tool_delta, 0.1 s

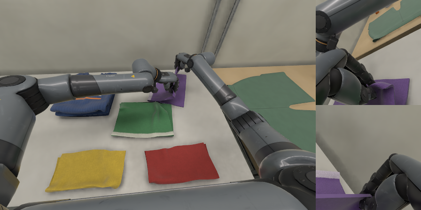R 122 454 669, -23 91 35, -49 -42 76, 0, tips 16 32 122, 23 45 123, 6 46 124, -13 48 121. L 76 451 451, 22 97 11, -87 24 -42, 0, tips 17 -41 123, 24 -57 126, 6 -58 124, -13 -48 121. Base. Head -5 52. Camera 1366, 0 79 61, 100 0 0

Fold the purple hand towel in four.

R486482510502500500500t505537481i498480488m500489494r500500500 L513493518496502506499t505460476i498528486m500513494r500499500 B500500500
